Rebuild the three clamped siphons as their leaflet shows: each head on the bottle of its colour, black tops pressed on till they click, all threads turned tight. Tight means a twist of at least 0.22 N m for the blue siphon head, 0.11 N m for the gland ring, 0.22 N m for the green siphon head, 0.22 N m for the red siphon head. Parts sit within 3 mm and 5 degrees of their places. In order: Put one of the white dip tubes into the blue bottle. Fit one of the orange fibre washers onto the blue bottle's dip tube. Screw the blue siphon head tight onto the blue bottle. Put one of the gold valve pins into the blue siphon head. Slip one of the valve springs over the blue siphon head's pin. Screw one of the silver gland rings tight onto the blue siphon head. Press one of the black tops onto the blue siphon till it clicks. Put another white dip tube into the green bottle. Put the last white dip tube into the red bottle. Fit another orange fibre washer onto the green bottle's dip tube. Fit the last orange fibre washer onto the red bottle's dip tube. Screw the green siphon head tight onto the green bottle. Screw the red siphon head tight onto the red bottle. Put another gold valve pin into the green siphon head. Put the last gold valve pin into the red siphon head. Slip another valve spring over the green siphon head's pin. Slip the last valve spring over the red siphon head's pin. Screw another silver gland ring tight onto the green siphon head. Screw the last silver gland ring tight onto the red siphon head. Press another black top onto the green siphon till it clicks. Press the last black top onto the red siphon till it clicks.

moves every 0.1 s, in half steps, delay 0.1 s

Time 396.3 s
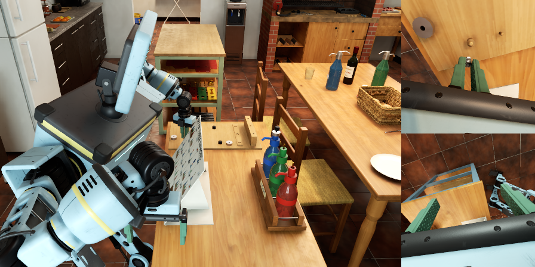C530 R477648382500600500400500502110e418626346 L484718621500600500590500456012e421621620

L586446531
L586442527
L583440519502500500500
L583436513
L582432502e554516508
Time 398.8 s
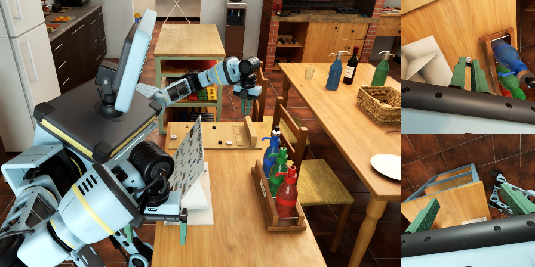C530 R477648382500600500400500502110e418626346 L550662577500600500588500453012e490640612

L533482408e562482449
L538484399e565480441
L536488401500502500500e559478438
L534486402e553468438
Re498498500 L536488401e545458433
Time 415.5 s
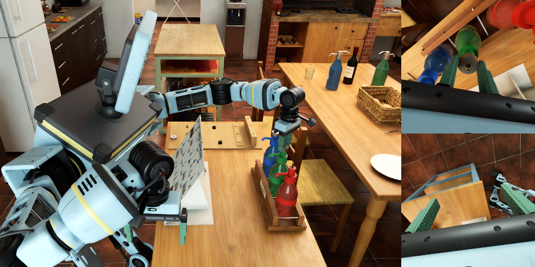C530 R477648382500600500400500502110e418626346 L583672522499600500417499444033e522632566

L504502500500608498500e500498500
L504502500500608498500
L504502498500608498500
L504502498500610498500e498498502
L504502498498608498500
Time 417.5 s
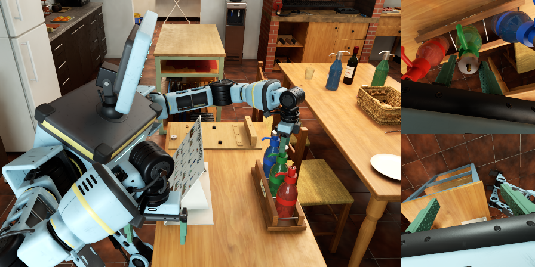C530 R477648382500600500400500502110e418626346 L583673522500600500547501588043e522633566

L500498500500492500500
L500498502500456500500e500492500
L500498502500420500500
L500498502500404500500
L500502500500400502500
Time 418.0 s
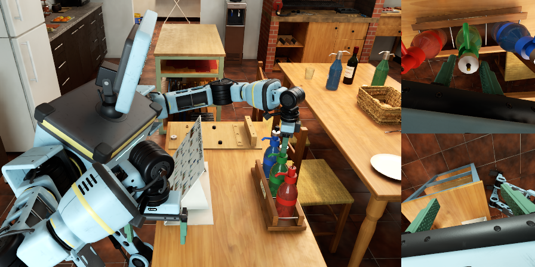C530 R477648382500600500400500502110e418625346 L583672522500600500508500600043e522632566

L500500500500398502500e500496498
L500500500500398500500
L500498500500400500500
L500502500500398500500e500498500
L500502500500400500500
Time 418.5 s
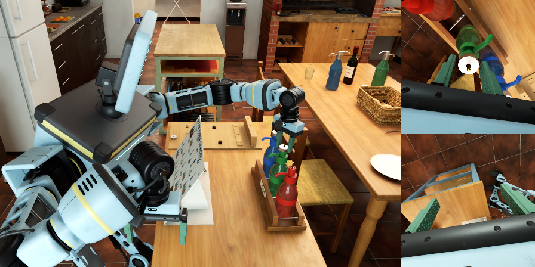C530 R477648382500600500400500502110e418625346 L583672522500600500424500565043e522632566

L500500500498398500500
L500498500498400502500
L500500500500398502500e500492496
Re504504500 L500500500500400500500
L500500500500398500500
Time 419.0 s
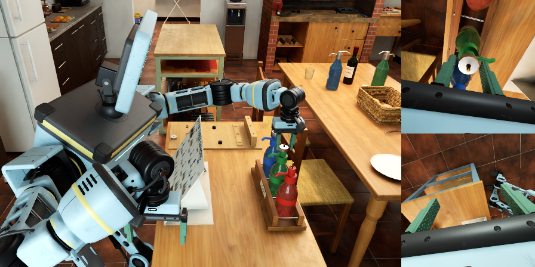C530 R477648382500600500400500502110e417625346 L583672522500600500401500485043e522632566

L500502500500398502500
L500498500498400500500
L500500500498400500500e500494502
L500500500500398502500
L500500500500398502500
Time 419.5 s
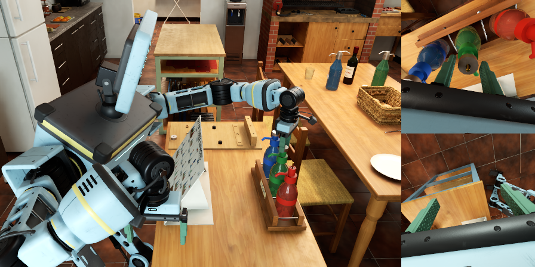C530 R477648382500600500400500502110e418626346 L583672522500600500455500411043e522632566

L500502500500400500500
L500500500500400500500e500494500
L500500500500406500500
L500498500500440500500
hold
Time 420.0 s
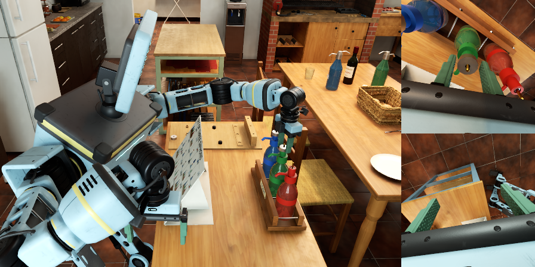C530 R477648382500600500400500502110e418626346 L583672522500600500545500411043e522631566

hold
L500500500500500500460
L500500500500500500460
L500500500500500500461
hold
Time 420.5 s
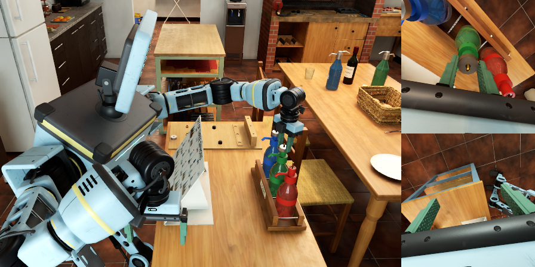C530 R477648382500600500400500502110e418626346 L583672522500600500553500415033e522631566

L500500498498508500500
L500500498498542500500
L500500498500580500500
L500500498500598498500
L500500500500602498500e502498500
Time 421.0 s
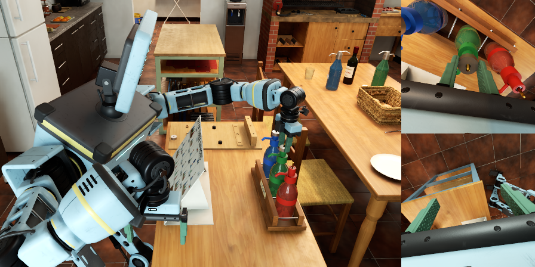C530 R477648382500600500400500502110e418626346 L583672522499600500525500403033e522632566

L500500500500602500500
L500500500500600500500
L500500500500600498500e502498500
L500500500500602498500
L500500500500600498500
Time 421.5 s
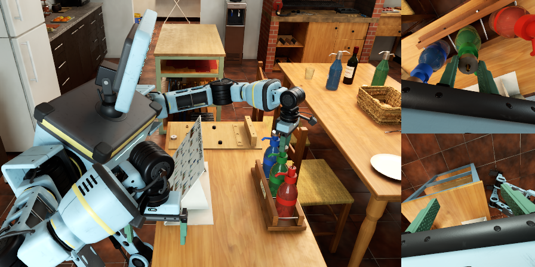C530 R477648382500600500400500502110e418626346 L583672522500600500429500430033e522632566

L502500500500600498500
L502500500500600498500e502496498
L502500500500600498500
L502500500500602498500
L502500500500602498500
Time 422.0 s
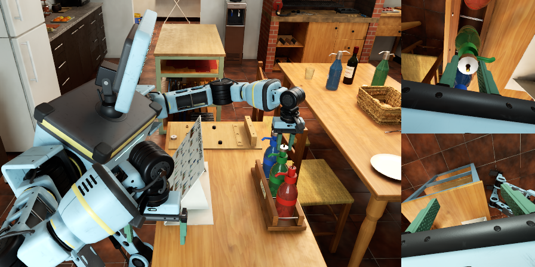C530 R477648382500600500400500502110e418626346 L583672522499600500400499508033e522632566

L502500500500602498500e500494500
L502500500500600498500
L502500500500602498500
L502500500500600498500
L502500500498600498500
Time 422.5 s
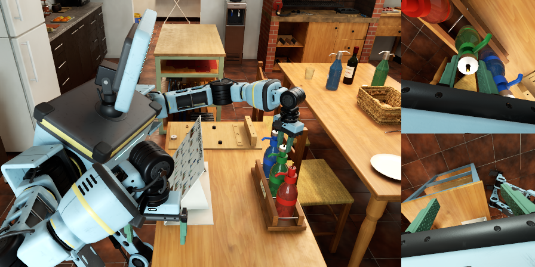C530 R477648382500600500400500502110e418626346 L583672522499600500457499590033e522632566

L502500500498602498500e500498504
L502500500498602498500
L502500498498594498500
L502500498498558498500
hold
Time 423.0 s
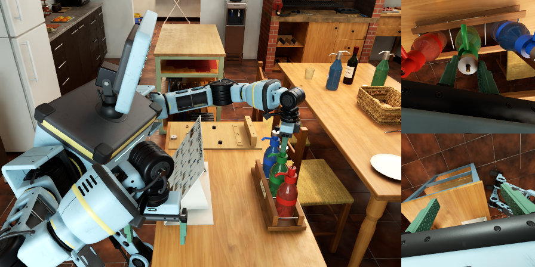C530 R477648382500600500400500502110e418626346 L583672522499600500543500590033e522633566

hold
hold
L502500498498500500510
L502500498498500500509
hold
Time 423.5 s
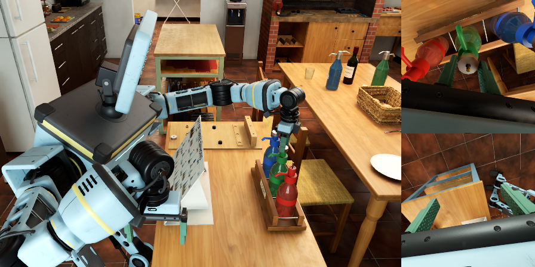C530 R477648382500600500400500502110e418626346 L583672522499600500547501588043e522633566

hold
L500500502500476500500
L500500502500434500500e498496504
L500500500500406500500
L500500498500396500500
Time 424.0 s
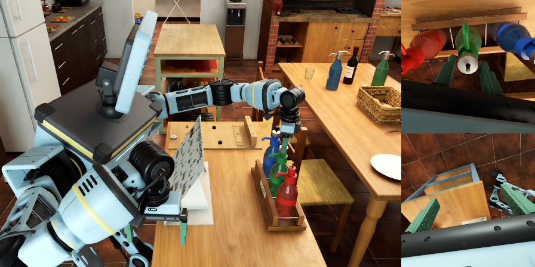C530 R477648382500600500400500502110e418626346 L583672522500600500517500599042e522633566

L500502500500396500500e500496500
L500500500500396500500
L500498500500396502500
L500502500498396502500
L500502500500396500500e500494500
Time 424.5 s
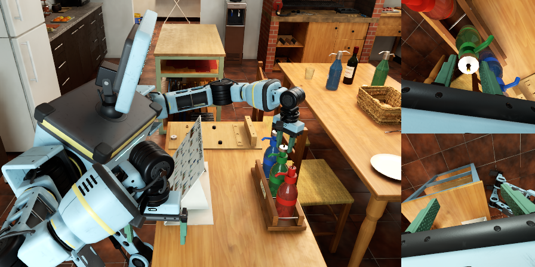C530 R477648382500600500400500502110e418626346 L583673522500600500421500561042e522633566

L500500500500396500500
L500498500500396500500
L500502500500396502500
L500500500498396502500
L500500500498396500500e502496500
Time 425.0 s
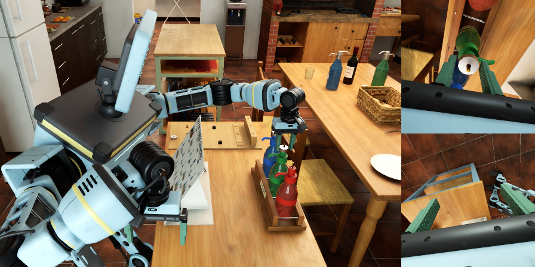C530 R477648382500600500400500502110e418626346 L583673522500600500405499468042e522633566

L500498500500396500500
L500498500500396500500
L500502500500396502500e498498502
L500500500500396502500
L500498500500394500500
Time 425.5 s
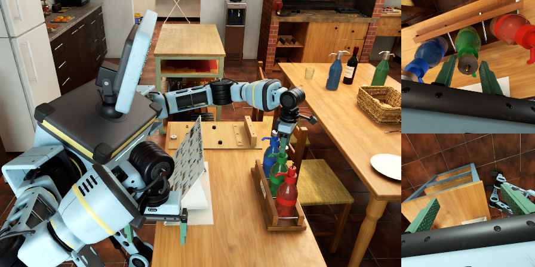C530 R477648382500600500400500502110e418626346 L583673522500600500465500406042e522632566

L500496500500396500500
L500502502500396500500e500496500
L500502500498396500500
L500500498498396500500
L500504500500394502500e500498498
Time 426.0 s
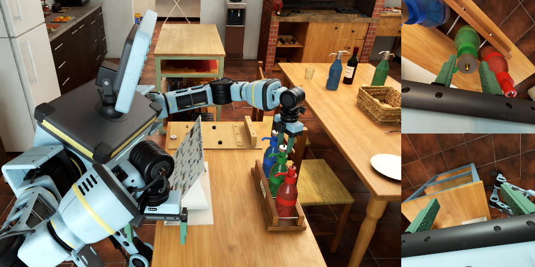C530 R477648382500600500400500502110e418626346 L583673522500600500565500424042e522632566

L500498500500418500500
L500498500500462500500
hold
L500500500500500500500
L500500500500500500460
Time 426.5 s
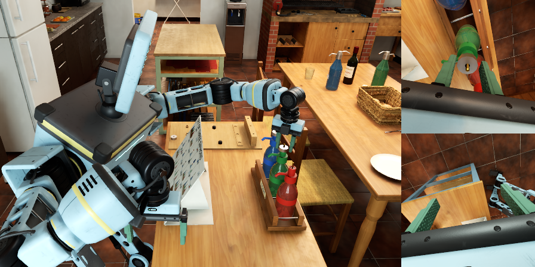C530 R477648382500600500400500502110e418626346 L583672522500600500588500453042e522631566

L500500500500500500460
L500500500500500500463
hold
L502500500500524500500
L502500500500566498500
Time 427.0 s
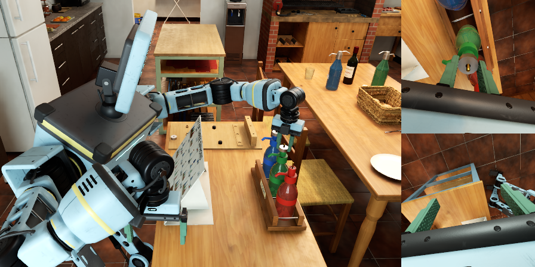C530 R477648382500600500400500502110e418626346 L583672522499600500585501447033e522631566

L502500498500594498500
L502500498500604500500e498500500
L502500498500604498500
L502500500500604498500
L502500500500604500500e498500502
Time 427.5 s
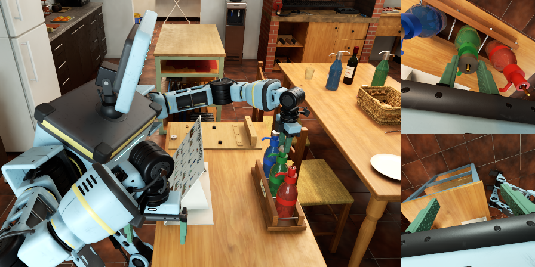C530 R477648382500600500400500502110e418626346 L583673522500600500508500400033e522632566

L502500500500604500500
L502500500500606498500
L502500500500604498500e498498504
L502500500500604500500
L502500500500604498500
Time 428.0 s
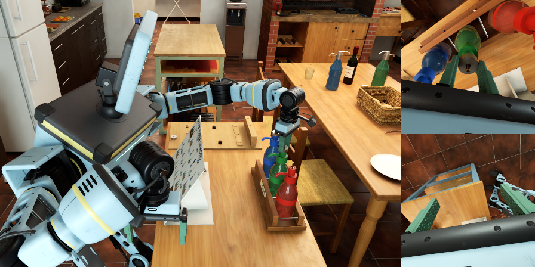C530 R477648382500600500400500502110e418626346 L583673522499600500428500430033e522632566

L502500500500604498500
L502500500500604498500e502496498
L502500500500606498500
L502500500500606498500
L502500500500604498500
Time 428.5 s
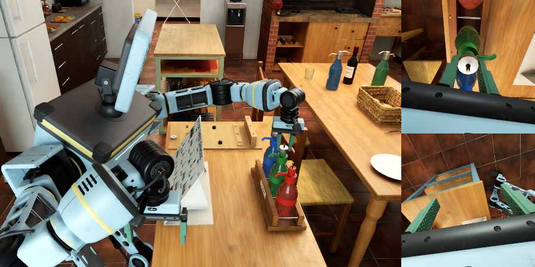C530 R477648382500600500400500502110e418626346 L583673522499600500402499521033e522632566

L502500500500604498500e498496504
L502500500500604498500
L502500500500604498500
L502500500500604498500
L502500500498604498500e502498500
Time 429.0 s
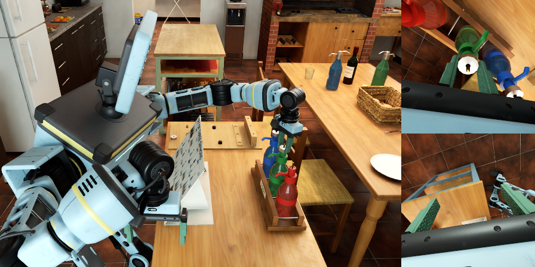C530 R477648382500600500400500502110e418626346 L583673522499600500473499596033e522633566

L502500500498604498500
L502500500498604498500
L502500498498582498500
L502500498498540498500
hold
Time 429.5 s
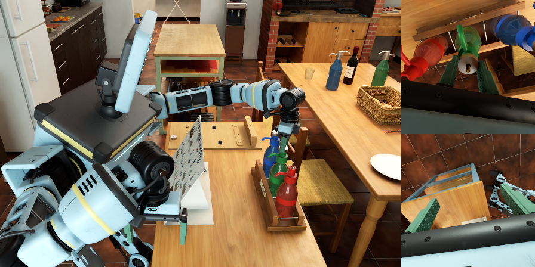C530 R477648382500600500400500502110e418626346 L583673522499600500546500589033e522633566

hold
L502500500500500500510
L502500500500500500509
hold
hold
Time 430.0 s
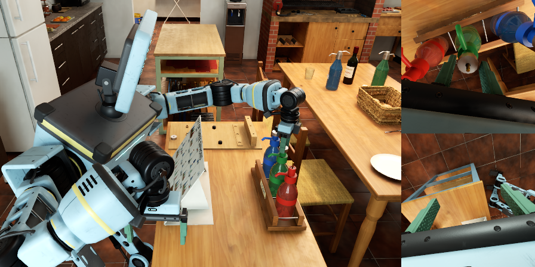C530 R477648382500600500400500502110e418626346 L583673522499600500547500588042e523633566

L500500500498492500500
L500500500498456500500e500494502
L500500500500418500500
L500500500500400500500
L500502500500396500500
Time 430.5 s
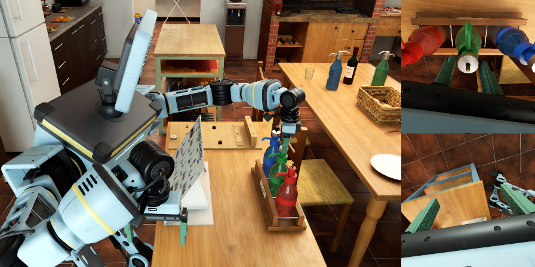C530 R477648382500600500400500502110e418626346 L583673522500600500507500600042e522632566

L500500500500394500500e502494498
L500500500500396502500
L500498500500396500500
L500500500500394500500
L500500500500396500500e498498502
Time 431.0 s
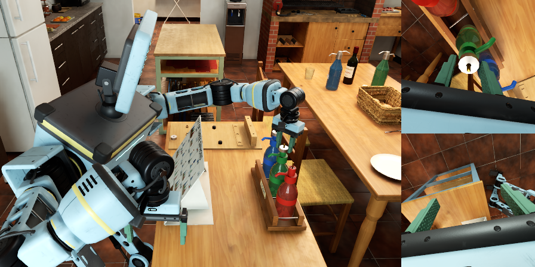C530 R477648382500600500400500502110e418626346 L583673522500600500415500553042e522633566

L500500500498396502500
L500500500498396500500
L500502500500396502500e500496498
L500500500500396502500
L500498500500396500500
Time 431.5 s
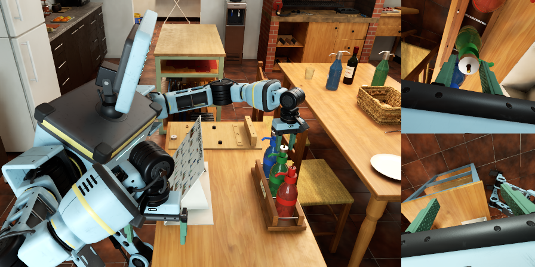C530 R477648382500600500400500502110e418626346 L583673522500600500405500468042e522632566

L498500500500396500500
L500500500500396500500e498496502
L500500500500396500500
L500500500498396502500
L500500500498396502500e500498500
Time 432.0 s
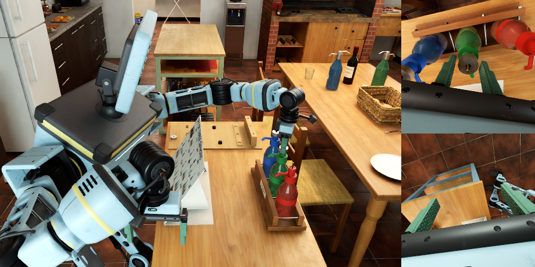C530 R477648382500600500400500502110e418626346 L583673522500600500474500403042e522632566

L500500500500396500500
L500500500500396500500
L500500500500398500500e498498502
L500500500500396500500
L500498500498402500500
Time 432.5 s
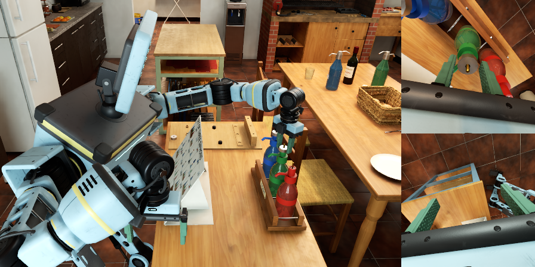C530 R477648382500600500400500502110e418626346 L583673522500600500572500431042e522632566

L500502500498438500500
L500500500500478500500
hold
L500500500500502500460
L500500500500502500460
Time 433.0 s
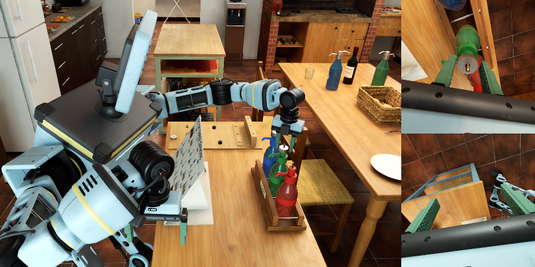C530 R477648382500600500400500502110e418626346 L583673522500600500589500454042e522632566

L500500500500500500462
hold
L502500500500508500500
L502500500500546500500e500492498
L502500500500586500500
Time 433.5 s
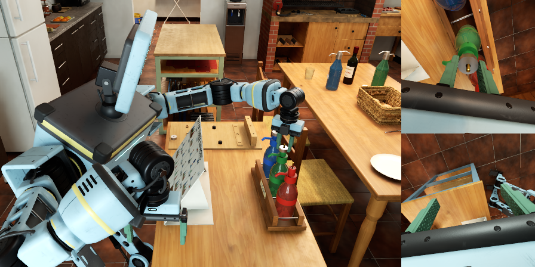C530 R477648382500600500400500502110e418626346 L583673522500600500585500447033e522632566

L502500500500604500500
L502500500500608498500
L502500500500608498500e500500502
L502500500500610500500
L502500500500610498500
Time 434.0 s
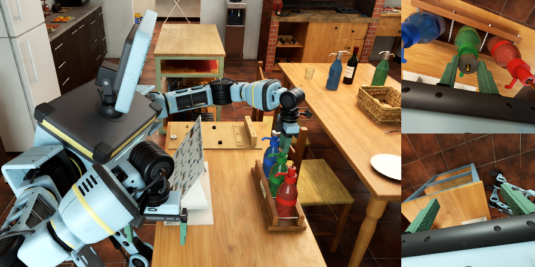C530 R477648382500600500400500502110e418626346 L583673522499600500493500400033e522632566

L502500500500608498500e500496500
L502500500500608498500
L502500500500608498500
L502500500500610498500
L502500500500608498500e500498502
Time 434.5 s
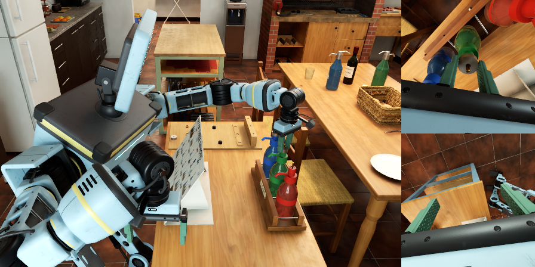C530 R477648382500600500400500502110e418626346 L583673522499600500411499454033e522633566

L502500500500608498500
L502500500500610498500
L502500500500610498500
L502500500500608498500e498496502
L502500500500608498500
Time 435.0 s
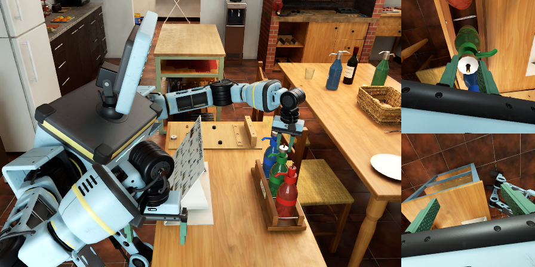C530 R477648382500600500400500502110e418626346 L583673522499600500409499542033e522633566

L502500500500610498500
L502500500498610498500
L502500500498604498500e498500506
L502500500498580498500
L502500500498554498500
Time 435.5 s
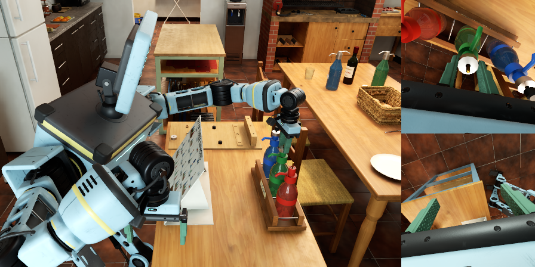C530 R477648382500600500400500502110e418626346 L583673522499600500485499599033e522633566

L502500498498528498500
hold
hold
hold
L502500500498502500511
hold
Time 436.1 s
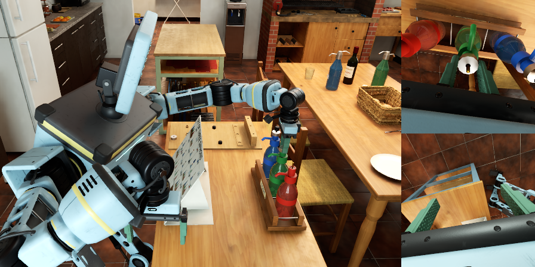C530 R477648382500600500400500502110e418626346 L583673522499600500502500600034e522633566

hold
hold
hold
hold
L500474500
L496450504500498500500
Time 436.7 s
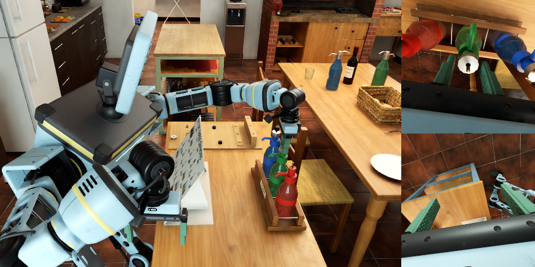C530 R477648382500600500400500502110e418626346 L583671522499600499502501600044e522632566

L479444516500486498500
L459458537502470500500e480482551
L443484562500454500500e467494584
L436506579500442500500
L437524589500436502500
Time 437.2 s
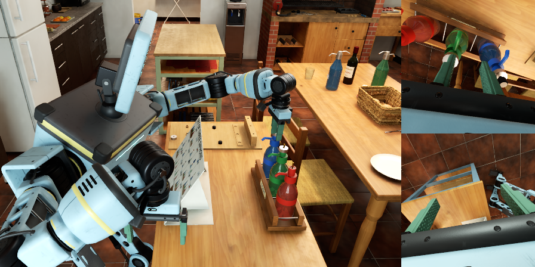C530 R477648382500600500400500502110e418626346 L574663532501600500476500597044e518629576

L443528592500436502500
L449534592500436502500
L453536593498436502500
L454538595498434502500
L454538595500434502500
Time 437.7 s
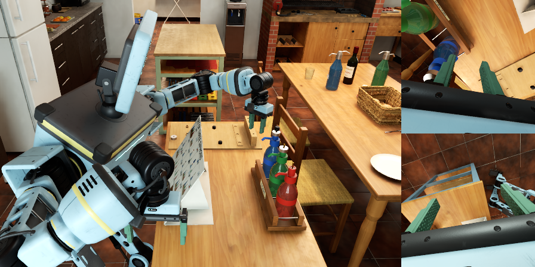C530 R477648382500600500400500502110e418626346 L559671556501600499425501566044e503636601

L455536593500436502500
L455536593500436502500
L455536593500436500500
L453536593500436500500
L451536590500436502500
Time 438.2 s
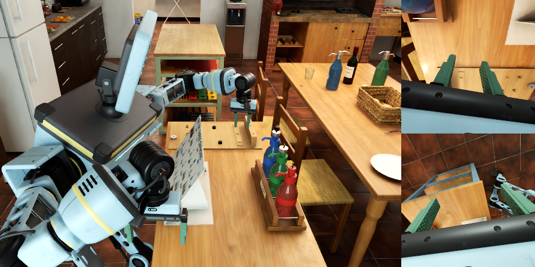C530 R477648382500600500400500502110e418626346 L546681582501600500401501510044e482641617

L447534588500438502500e421516532
L445532586500438500500e420518528
L439534585500436500500e414516521
L435532581500436500500e417510515
L430534579500436502500e413512511
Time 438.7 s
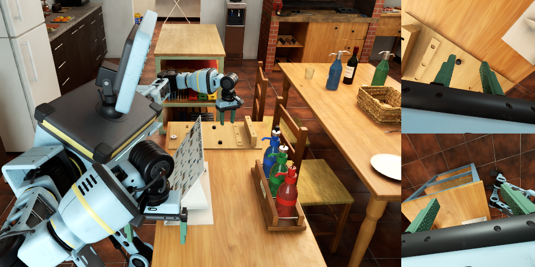C530 R477648382500600500400500502110e418626346 L530691606500600500413500452044e459645625

L424530572500436500500e413514505
L421530566500436500500
L415528559500438500500
L411530555500438502500e409512489
L406530549498436502500e405516482
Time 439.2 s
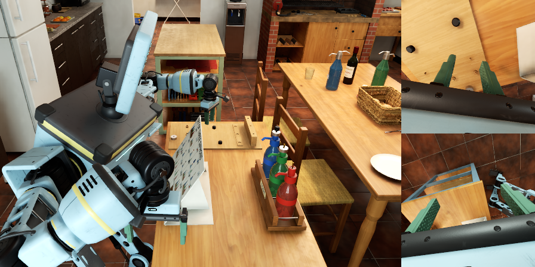C530 R477648382500600500400500502110e418626346 L508699624500600500456500410044e434648626

L406528541498436500500e406514476
L403530534500436500500e408510471
L403534528500440502500e416510467
L428524518500456502500e440508473
L455518508500470500500e458508479
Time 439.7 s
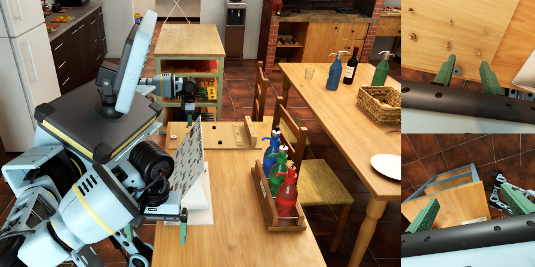C530 R477648382500600500400500502110e418626346 L482707634500600500513500401044e409651619

L467516505500478500500e473496486
L468516503500480502500e479452492
L466516503500478500500e486396495
L462520503498476500500e502364494
L452536502498464500500e519366491
